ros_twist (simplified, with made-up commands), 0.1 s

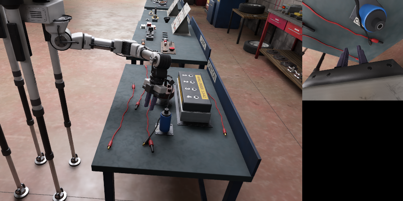R 724 -261 907, -20 -18 -96, 69 -72 -1, 26. Base. Camera 732 -1163 1502, 0 85 -53, 100 4 6

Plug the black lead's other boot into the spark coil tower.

twist: {linear: {x: 0.001, y: -0.183, z: -0.069}, angular: {x: -0.26, y: 0.19, z: 0.61}}
gripper: {position: 0.026}
cmd_vel: {linear: {x: 0.000, y: 0.000}, angular: {z: 0.00}}
